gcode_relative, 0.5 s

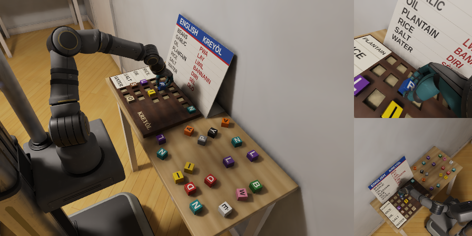R 483 237 61, -20 23 -95, 98 2 -20, 26, tips 12 21 105, 18 59 105, 3 60 105. Base. Camera 102 -632 755, 34 64 -69, 88 -47 0

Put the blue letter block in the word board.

G91 G1 X0.4 Y-0.5 Z-3.1 A-0.4 B-0.1 C0.0 S11.3
